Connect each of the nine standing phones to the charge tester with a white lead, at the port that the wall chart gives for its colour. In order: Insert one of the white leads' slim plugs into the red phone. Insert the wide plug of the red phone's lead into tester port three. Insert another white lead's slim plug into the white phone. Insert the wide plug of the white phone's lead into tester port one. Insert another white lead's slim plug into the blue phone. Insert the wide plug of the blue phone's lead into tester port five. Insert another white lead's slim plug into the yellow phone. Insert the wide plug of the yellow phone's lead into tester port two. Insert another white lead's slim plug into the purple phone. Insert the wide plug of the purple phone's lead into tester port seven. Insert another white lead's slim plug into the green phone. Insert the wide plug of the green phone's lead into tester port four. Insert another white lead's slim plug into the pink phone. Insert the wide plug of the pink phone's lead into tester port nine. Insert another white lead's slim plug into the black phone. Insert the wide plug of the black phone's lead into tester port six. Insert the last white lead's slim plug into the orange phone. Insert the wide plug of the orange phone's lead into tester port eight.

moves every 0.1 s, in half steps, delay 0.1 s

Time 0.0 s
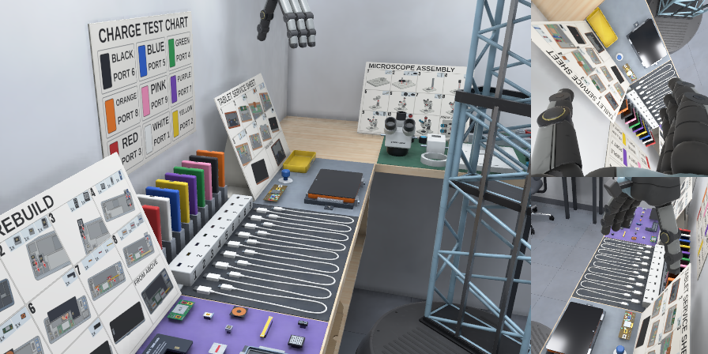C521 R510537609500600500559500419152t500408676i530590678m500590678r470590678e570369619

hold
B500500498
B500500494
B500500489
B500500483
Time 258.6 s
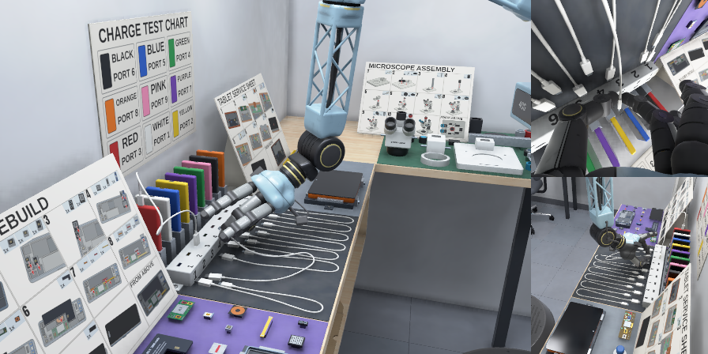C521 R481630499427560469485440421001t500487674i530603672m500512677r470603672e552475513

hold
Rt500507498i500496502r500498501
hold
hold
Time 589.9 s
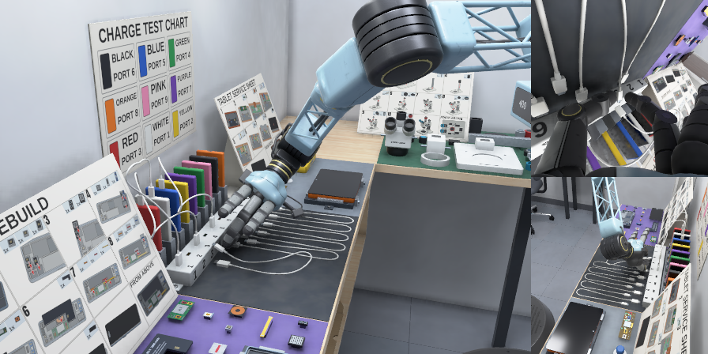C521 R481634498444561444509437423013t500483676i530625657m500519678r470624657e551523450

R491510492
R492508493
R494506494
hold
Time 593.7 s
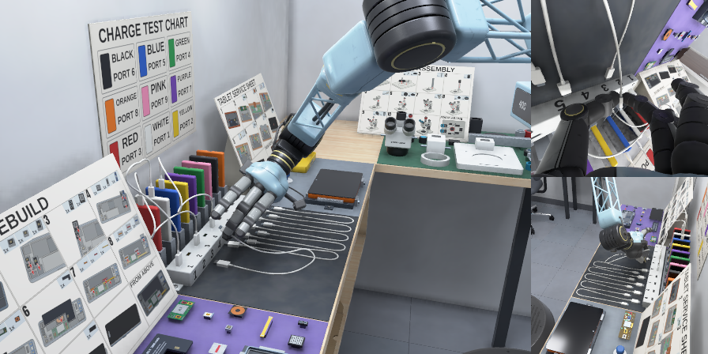C521 R483626494443560444505435424000t500490674i530594676m500513677r470595676e554515446

R507464501469526481500
R505464502469526481500e499448526
R505462504470526480500e500450525
R505466504470526480500e501450527
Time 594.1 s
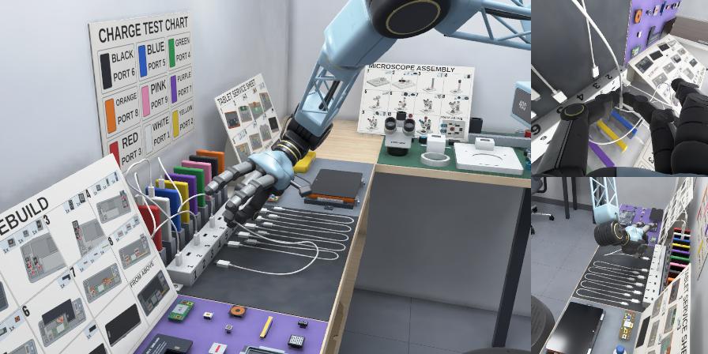C521 R484618494439555443482420443000t500490674i530594676m500513677r470595676e553503453

R500466504470526480500e502448529
R498468505470526480500e503454526
R498468508470526480500e504452528
R498472508471528482500
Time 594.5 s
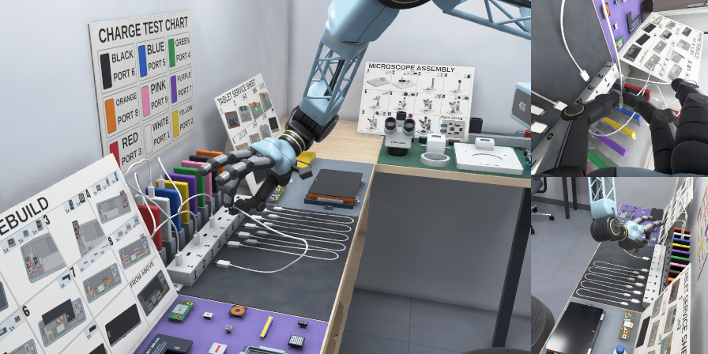C521 R484611495435551444460414468000t500490674i530594676m500513677r470595676e553492458

R495472507471528482500
R493474508471528482500
R492476507472528483500
R493478508472530486500
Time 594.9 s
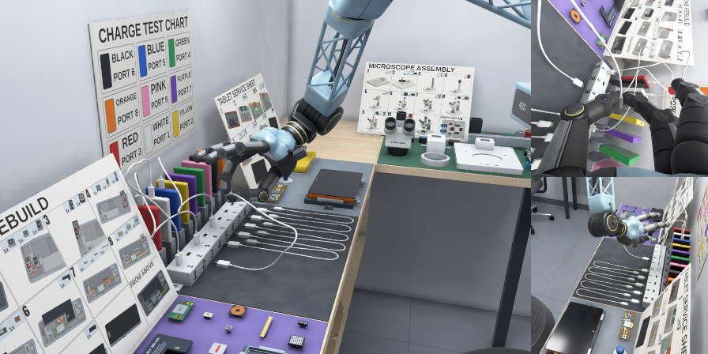C521 R483605497431548447444417497000t500490674i530594676m500513677r470595676e555482465

R492476509472530486500e509464520
R491480508470530487500e509468516
R489482509471532489500
R491484508470532492500
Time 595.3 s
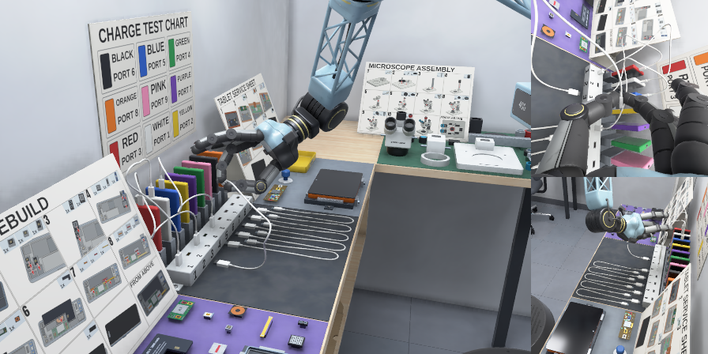C521 R481600499424545453439426528000t500490674i530594676m500513677r470595676e556474469

R491484508471532493500
R490486506472532495500
R490488506471534498500
R490490506470534501500e504490507
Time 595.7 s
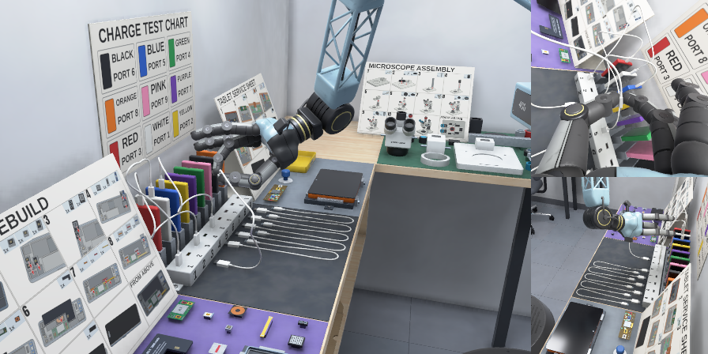C521 R479597501416540463445439557000t500490674i530594676m500513677r470595676e558468474

R490490506471532502500e503492505
R489492504471532502500e501494506
R488494507471534505500e498498505
R487496505473534509500e497504502
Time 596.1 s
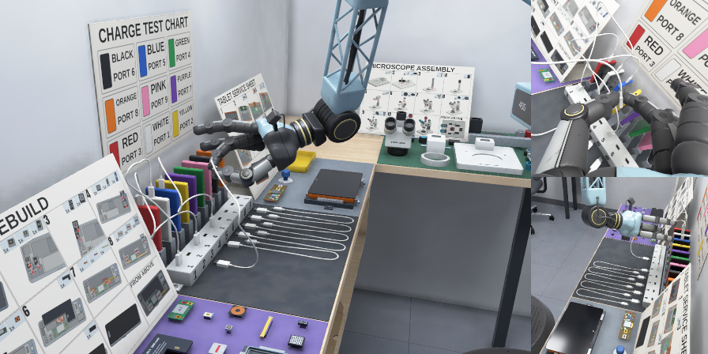C521 R476594503408533476463454581000t500490674i530594676m500513677r470595676e559466476

R488498502474534510500e496508498
R489498501473534513500e494512497
R489498501474534515500e492516493
R487498501475534516500e491522492
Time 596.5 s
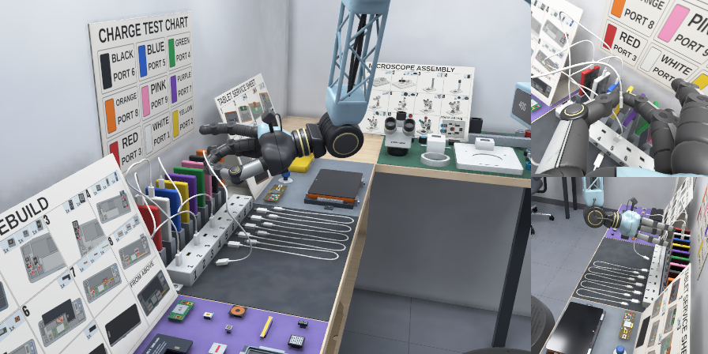C521 R473593504403523495488472595000t500490674i530594676m500513677r470595676e558468476

R485500502477534520500e489526488
R485502502480534521500
R487502501481534522500
R486502499482534524500
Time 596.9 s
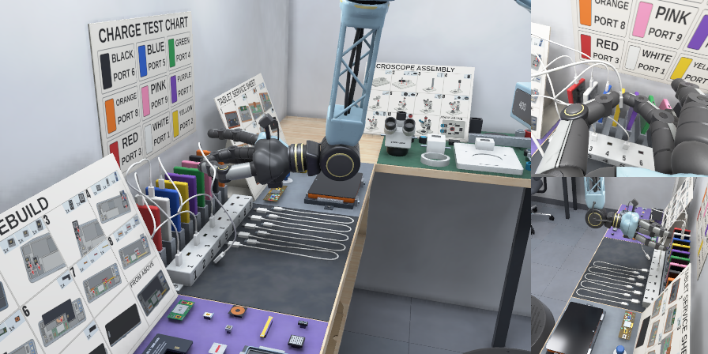C521 R470593505402511516515489598000t500490674i530594676m500513677r470595676e556473475

R480504502484530525500
R453502510491520517500
R427502521
R428500522
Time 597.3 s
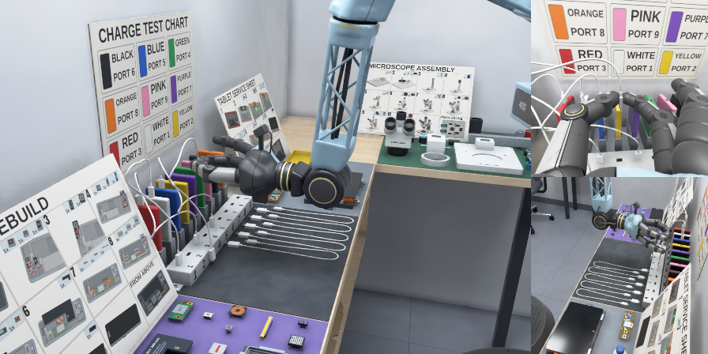C521 R465593506407499535535504593000t500490674i530594676m500513677r470595676e552481474

R446500514e493512508
R465498508e497506502
R480498505
R490500503
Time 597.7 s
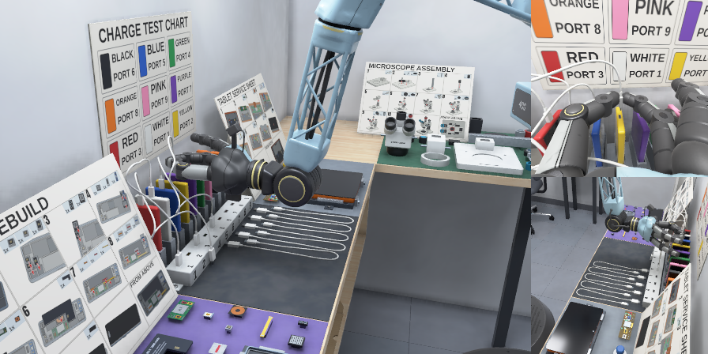C521 R452593510407498536536504593000t500490674i530594676m500513677r470595676e550484476

hold
hold
hold
Rt500520490i500494502r500494502
Ri500495501r500496501
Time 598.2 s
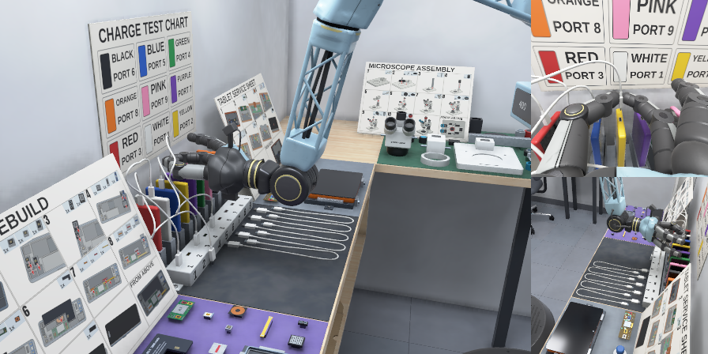C521 R451594510407499536536504593000t500490674i530594676m500513677r470595676e550485477

hold
Ri500496500r500497500
Ri500495501r500496500
Ri500495501
Ri500494501r500495501
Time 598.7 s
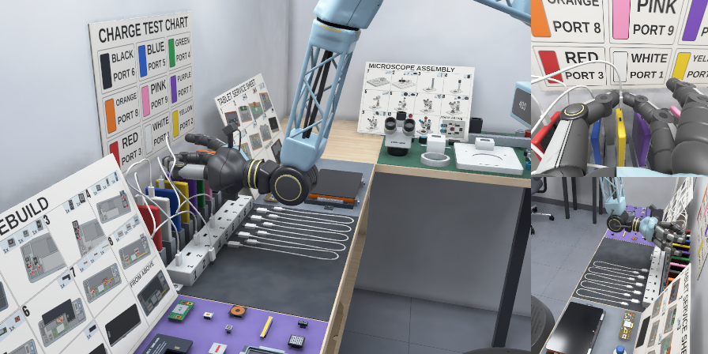C521 R451594510407499536536504593000t500490674i530586678m500513677r470588677e550484477

hold
hold
Ri500495500r500495500
hold
Ri500495500r500495500
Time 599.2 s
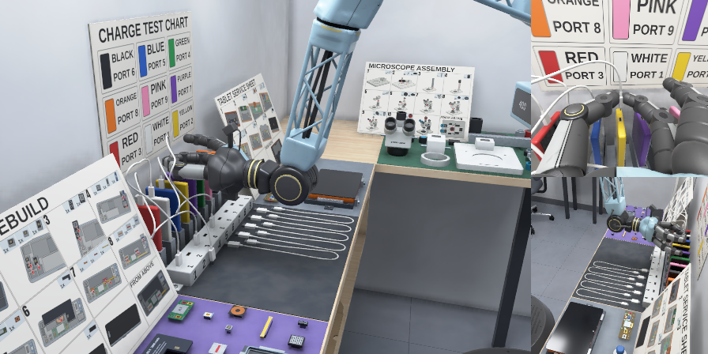C521 R451594510407499536536504593000t500490674i530580678m500513677r470583678e550484477

Ri500495500r500494500
Rr500494500
Rr500495500
hold
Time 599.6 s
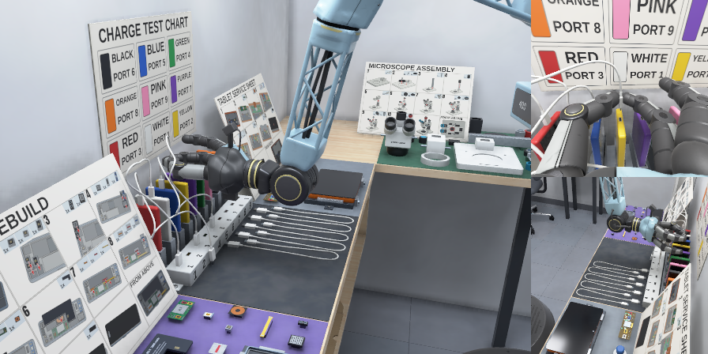C521 R451594510407499536536504593000t500490674i530573678m500513677r470576678e550484477

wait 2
R499508503499498498500
R498518504498494497500
R496522505499492494500
R497520502499494494500
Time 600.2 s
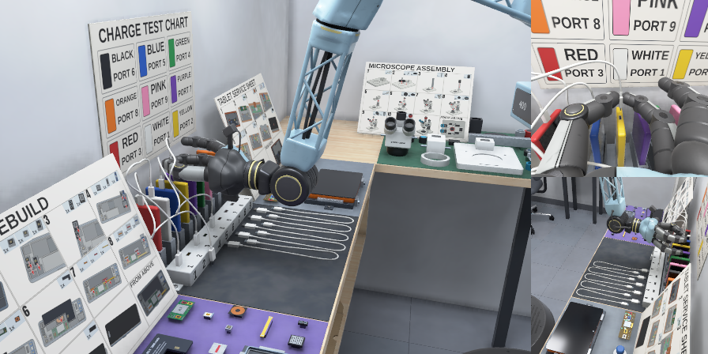C521 R451595510406500534534504594000t500490674i530573678m500513677r470573678e550485478

R498512501
R501506502499498498500
hold
Rr500502500
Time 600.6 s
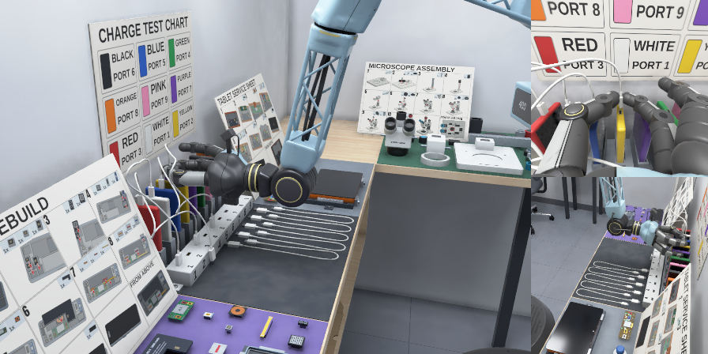C521 R450599511405503531532504595000t500490674i530573678m500513677r470572678e549486479

Rr500503499
Rr500504499
Rr500504499
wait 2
R502502499501500502500
R503506498
R502508499503500501500
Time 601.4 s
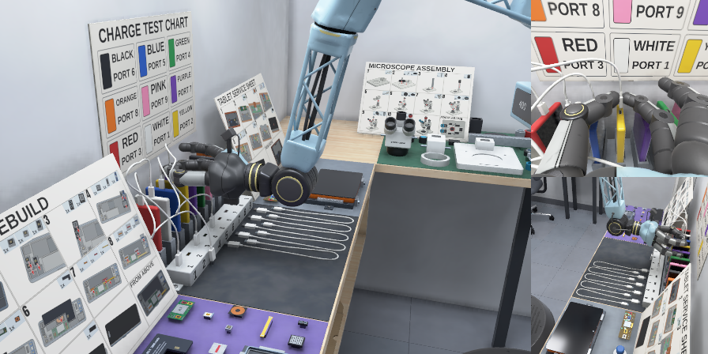C521 R450599510405503531531504595000t500490674i530573678m500513677r470572678e549486479

R501506502
R501504502
hold
hold
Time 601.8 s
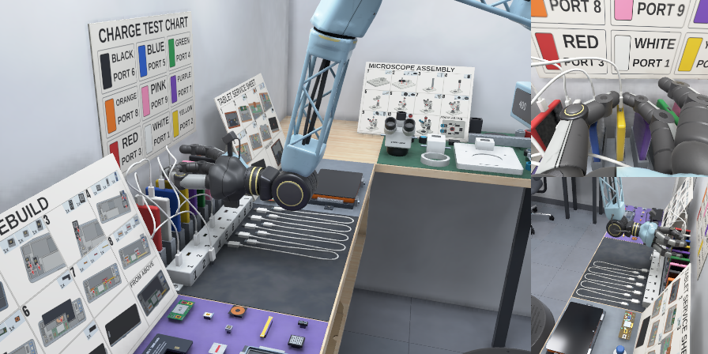C521 R451600510405502531532503595000t500490674i530573678m500513677r470573678e549488479

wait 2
R499504503
R498506504
R496508505
R496508505500498500500r500499500
